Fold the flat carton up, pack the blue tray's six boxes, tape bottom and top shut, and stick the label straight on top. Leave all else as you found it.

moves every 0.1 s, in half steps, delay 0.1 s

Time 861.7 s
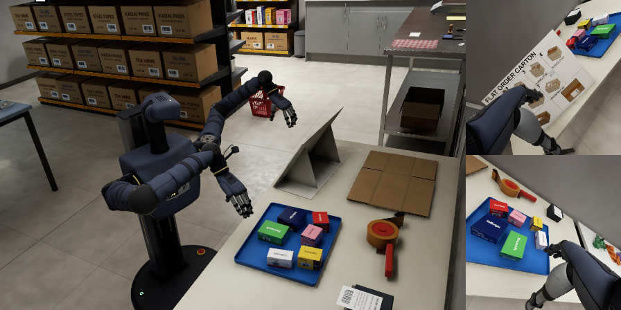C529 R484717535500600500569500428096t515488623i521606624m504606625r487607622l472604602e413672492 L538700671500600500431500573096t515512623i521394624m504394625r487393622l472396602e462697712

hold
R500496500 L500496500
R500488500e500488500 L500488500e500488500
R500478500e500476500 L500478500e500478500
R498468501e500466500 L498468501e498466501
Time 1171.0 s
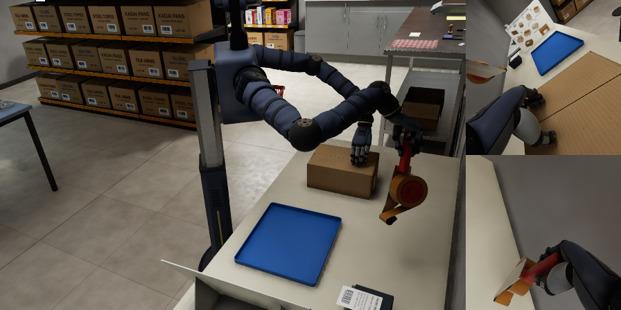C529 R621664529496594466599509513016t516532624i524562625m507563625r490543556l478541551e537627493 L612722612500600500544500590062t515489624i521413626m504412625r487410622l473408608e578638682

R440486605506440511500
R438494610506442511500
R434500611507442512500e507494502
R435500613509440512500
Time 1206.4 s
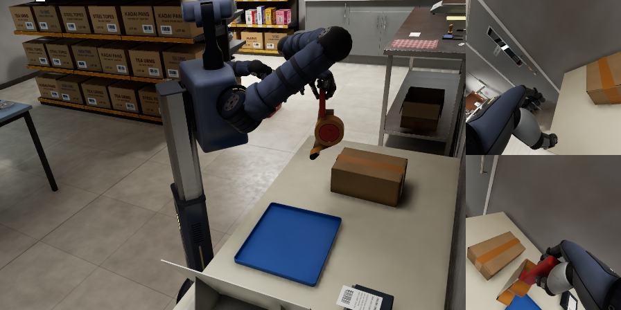C529 R568637583508600498597491476016t514531624i522562625m505562625r490543556l478541551e560573514 L553673675534594502406534495070t515495624i521410625m504410625r487410622l472408608e442644711

R498550501e503546503 L497554499e499548498
R498550501e503544503 L497552499e497546499
R500542500e500540500 L500544500e500542500
R499536498e497538499 L500538500e500540500
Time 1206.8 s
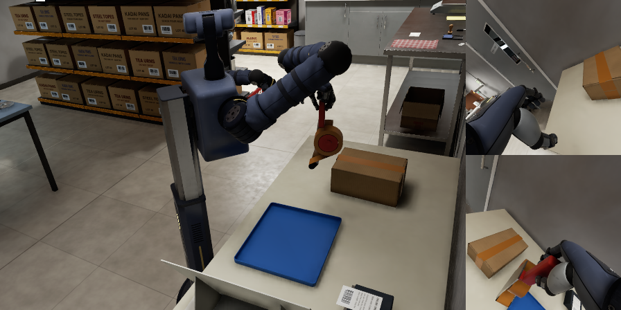C529 R568648583508600498597491476016t514531624i522562625m505562625r490543556l478541551e561583515 L553684675534594502406534495070t515495624i521410625m504410625r487410622l472408608e442654710

R499536498e497540499 L500538500e500540500
R498538501e500542500 L498540501e500542500
R498540501e500542500 L498542501e500542500
R498538501e497540499 L499540498e500542500
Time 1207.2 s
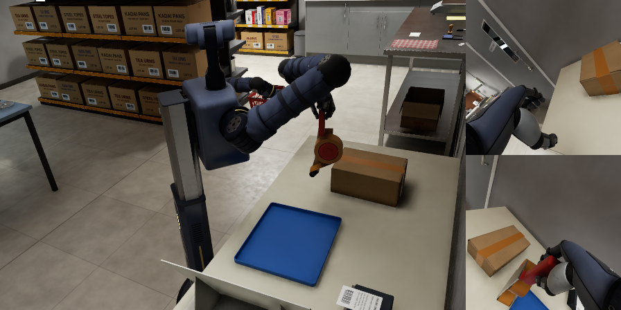C529 R567657583508600498597491476016t514531624i522562625m505562625r490543556l478541551e561593515 L553693675534594502406534495070t515495624i521410625m504410625r487410622l472408608e442663710

R500538500m500483490e497540499 L499540498e500542500
R500534500e497540499 L500538500e500540500
R499526498e494536496 L500528500e501536502
L498514501e501518502
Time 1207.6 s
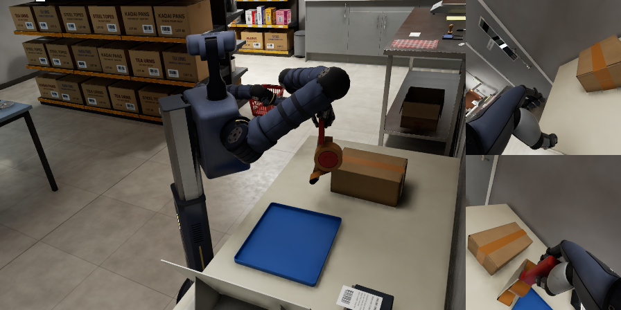C529 R568665583508600498597491476016t514531624i522562625m505562625r490543556l478541551e560601514 L553700675534594502406534495070t515495624i521410625m504410625r487410622l472408608e442672711

R497500499
hold
L499502498
hold
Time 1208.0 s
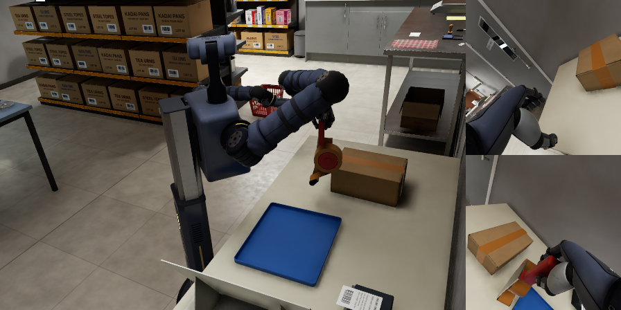C529 R567666583509600498597491476016t514531624i522562625m505562625r490543556l478541551e560602514 L553701675534594502406534495070t515495624i521410625m504410625r487410622l472408608e442672711

hold
R516504496498484494500
R536510489495460487500
R560514489494448483500
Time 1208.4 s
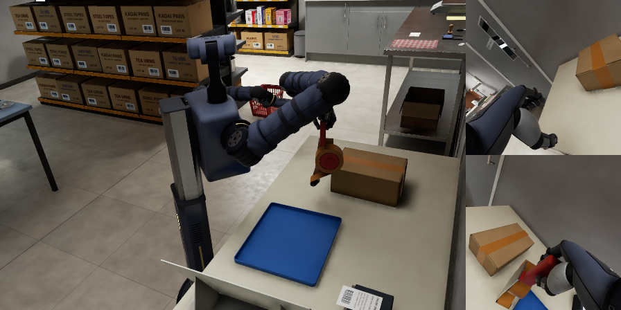C529 R571667582513599498599487490016t514531624i522562625m505562625r490543556l478541551e561605509 L553701676534594502406534495070t515495624i521410625m504410625r487410622l472408608e442672711

R578516493493444481500e505542430
R587518488491444480500e500550417
R587516475493444479500e489560400
R577516453493444481500e472570381
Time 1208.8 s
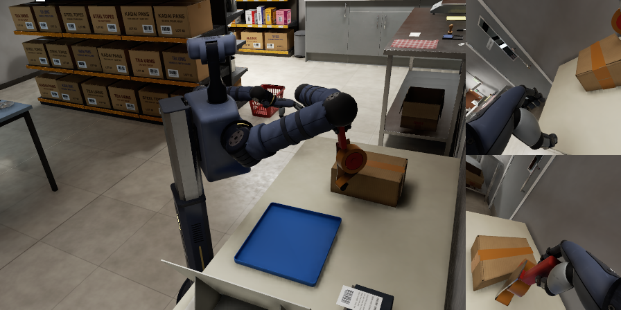C529 R590671579526597500592475531016t514531624i522562625m505562625r490543556l478541551e561615492 L553701676534594502406534495070t515495624i521410625m504410625r487410622l472408608e442672711

R565514434495444481500e450578369
R545514420495444481500e430582370
R526516412493444481500e413584378
R503514420493446481500e408578397
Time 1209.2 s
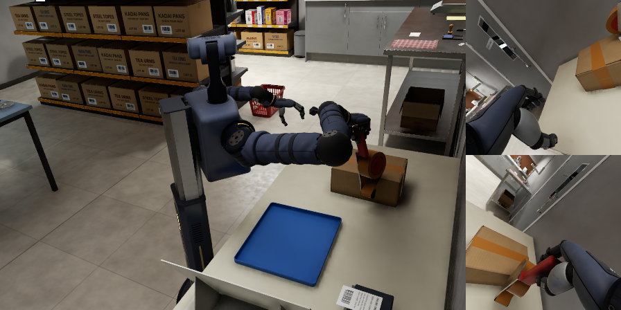C529 R601675564536593508567468567016t514531624i522562625m505562625r490543556l478541551e547632465 L553701675534594502406534495070t515495624i521410625m504410625r487410622l472408608e442672711

R486512431496450482500e409572420
R473512444496452482500
R464512453496452482500
R460514461494454483500
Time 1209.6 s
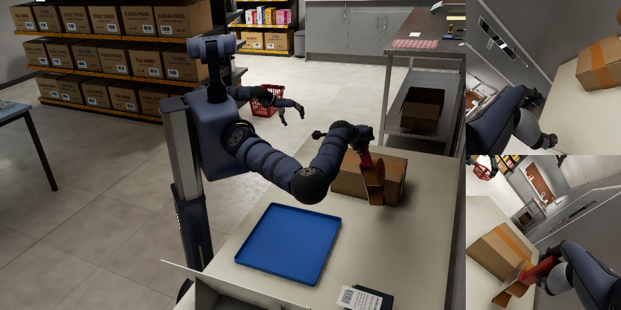C529 R596678551543588519535465587016t514531624i522562625m505562625r490543556l478541551e530647451 L553701675534594502406534495070t515495624i521410625m504410625r487410622l472408608e442672711

R475512466495456485500
R497512467495456487500
R511512466495456485500
R521514463493452486500
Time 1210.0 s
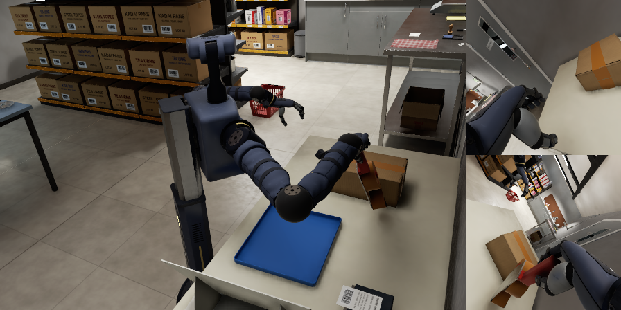C529 R595681544544585529502466594016t514531624i523562625m505562625r490543556l478541551e523653448 L553701675534594502406534495070t515495624i521410625m504410625r487410622l472408608e442672711

R526514459492448484500
R529514456493446481500
R530514455495444481500
R530514455495444481500
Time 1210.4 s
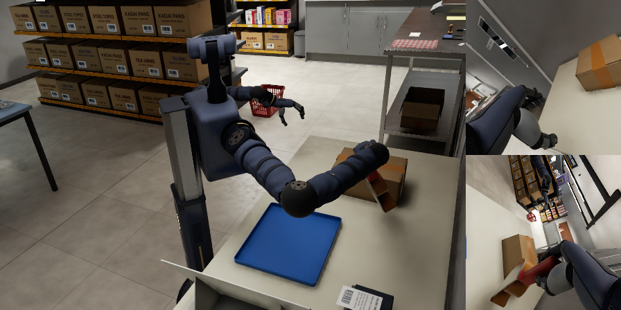C529 R601685535540582541462474589016t514531624i523562625m505562625r490543556l478541551e529649450 L553701675534594502406534495070t515495624i521410625m504410625r487410622l472408608e442672711

R530514455495444481500e554480527
R532516454493444481500e562484535
R532516454491444482500e566490540
R533514456493444481500e565494545
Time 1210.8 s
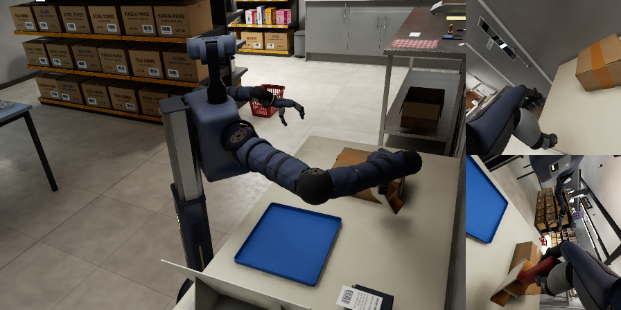C529 R608689525531579552427485566016t514531624i523562625m505562625r490543556l478541551e541645458 L553701675534594502406534495070t515495624i521410625m504410625r487410622l472408608e442672711

R531518457493444481500e566504548
R530524459491446482500
R525532463493454486500
R515540477497470491500
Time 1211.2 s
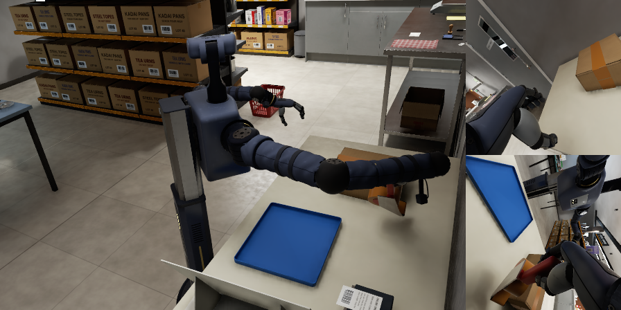C529 R614694516519579558406498534016t514531624i523562625m505562625r490543556l478541551e554646468 L553701675534594502406534495070t515495624i521410625m504410625r487410622l472408608e442672711

R505546492498486494500
R499530498
hold
hold
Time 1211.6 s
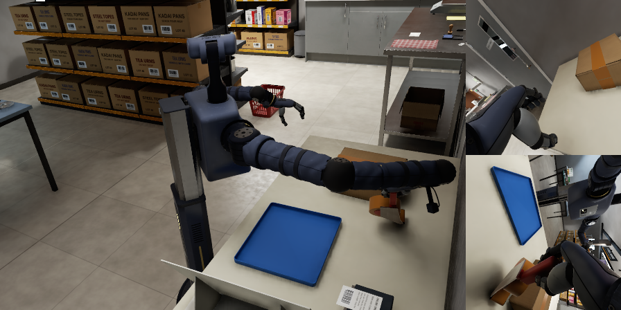C529 R615701515517579559404500528016t514531624i523562625m505562625r490543556l478541551e556648470 L553701675534594502406534495070t515495624i521410625m504410625r487410622l472408608e442672711

hold
hold
hold
R499498498504500501500
hold
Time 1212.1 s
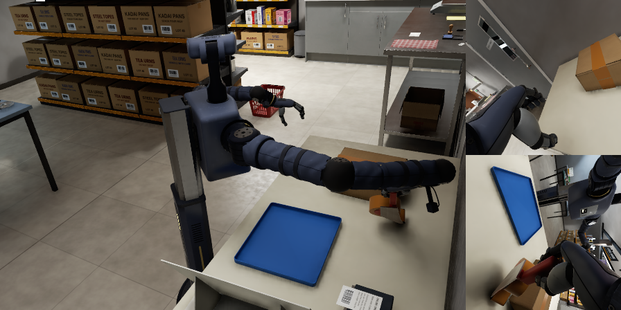C529 R615701515517579558404500528016t514531624i523562625m505562625r490543556l478541551e556648470 L553701675534594502406534495070t515495624i521410625m504410625r487410622l472408608e442672711

R500496500
hold
hold
hold
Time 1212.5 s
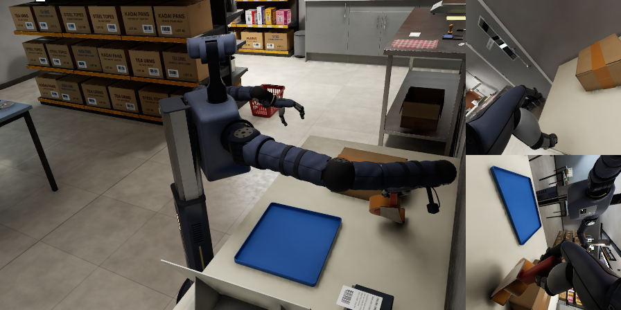C529 R615701515517579559404500528016t514531624i523562625m505562625r490543556l478541551e556648471 L553701675534594502406534495070t515495624i521410625m504410625r487410622l472408608e442672711

R490518478498500501500t502526490i498485494m500485492
R479540454494500502500t502523492i499487495m500486493
R475552443492500503500t502520493i499488496m500487494
R476554447492500503500t505519494i499490496m500487494
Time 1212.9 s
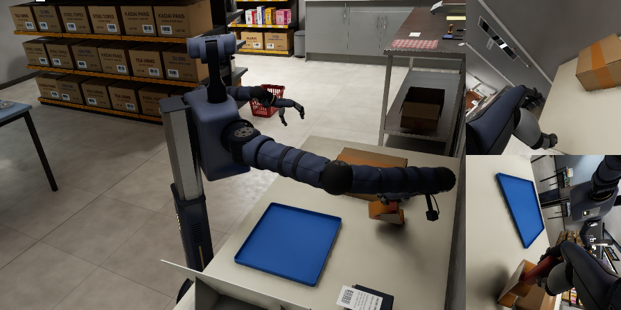C529 R612708507516581556404500528016t511531624i523561625m507563625r490543556l478541551e554650468 L553701675534594502406534495070t515495624i521410625m504410625r487410622l472408608e442672711

R479558452489500504500t506518495i498491497m499487494
R480560456487500505500t508517495i499493497m499488494
R483562459487500505500m498488495
R484564463487502505500t509517496i499493498
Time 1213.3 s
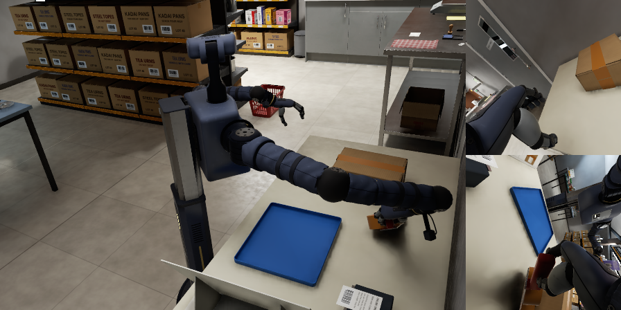C529 R607721497514586549404500528017t511530624i523561624m507563625r490543556l478541551e552654466 L553701675534594502406534495070t515495624i521410625m504410625r487410622l472408608e442672711

R486566467485500505500
R487566471485500505500e503528508
R490560478487500505500t508517495m499489495e503536508
R492552484489500504500e501534508
